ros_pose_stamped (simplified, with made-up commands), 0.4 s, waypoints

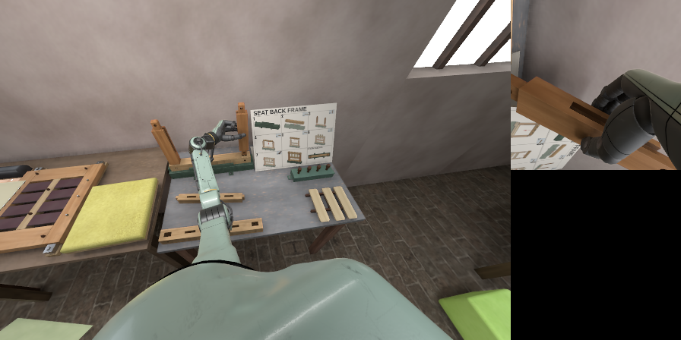R 700 -466 274, -39 -90 -18, 92 -40 1, 33, tips 20 30 149, 30 81 150, 9 81 150, -13 51 68. Base. Head -40 50. Camera 90 -50 833, 49 -41 -77, -64 -77 0
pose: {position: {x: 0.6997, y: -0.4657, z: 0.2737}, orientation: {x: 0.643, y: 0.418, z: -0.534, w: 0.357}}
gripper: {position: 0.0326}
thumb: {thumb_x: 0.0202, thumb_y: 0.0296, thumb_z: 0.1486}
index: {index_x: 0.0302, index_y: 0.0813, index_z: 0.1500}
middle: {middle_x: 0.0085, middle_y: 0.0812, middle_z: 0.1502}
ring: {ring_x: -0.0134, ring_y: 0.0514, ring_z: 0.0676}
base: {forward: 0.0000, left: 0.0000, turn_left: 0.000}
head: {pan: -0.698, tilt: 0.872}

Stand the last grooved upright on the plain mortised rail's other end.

pose: {position: {x: 0.7002, y: -0.4652, z: 0.2666}, orientation: {x: 0.639, y: 0.423, z: -0.530, w: 0.361}}
gripper: {position: 0.0173}
thumb: {thumb_x: 0.0218, thumb_y: 0.0536, thumb_z: 0.1416}
index: {index_x: 0.0289, index_y: 0.0701, index_z: 0.1471}
middle: {middle_x: 0.0079, middle_y: 0.0703, middle_z: 0.1468}
ring: {ring_x: -0.0134, ring_y: 0.0512, ring_z: 0.0673}
base: {forward: 0.0002, left: 0.0000, turn_left: 0.000}
head: {pan: -0.696, tilt: 0.872}
